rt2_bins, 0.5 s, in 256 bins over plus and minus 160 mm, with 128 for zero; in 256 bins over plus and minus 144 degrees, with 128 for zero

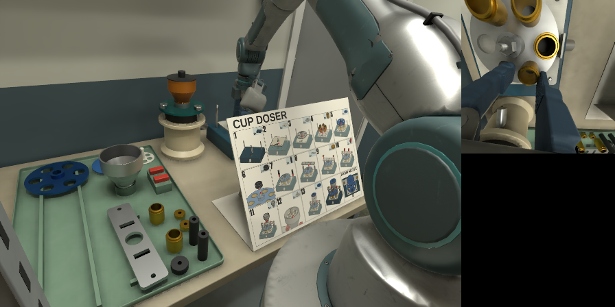R 678 -244 106, 0 0 -100, -96 27 0, 42. Base. Camera 1 275 483, 70 -50 -50, -54 -84 8

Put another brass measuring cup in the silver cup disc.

0 127 128 151 128 128 128 136 128 128 128
